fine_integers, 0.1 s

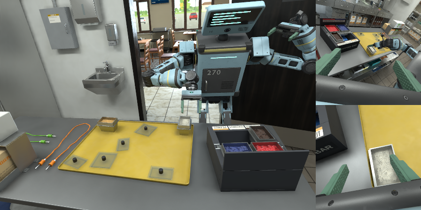R 508 -237 137, 65 -7 -75, -10 -99 0, 86. L 235 286 481, 61 -74 -30, -72 -67 19, 110. Base. Camera 1447 -290 653, -89 -13 -44, -11 99 -7
50774,-23705,13690,29072,-1492,10868,8643,23496,28579,48076,20154,-7120,13411,11000,0,0,0

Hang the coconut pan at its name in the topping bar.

48863,-26445,13106,29037,-1608,10857,8643,23501,28577,48072,20164,-7118,13412,11000,-8,3,1
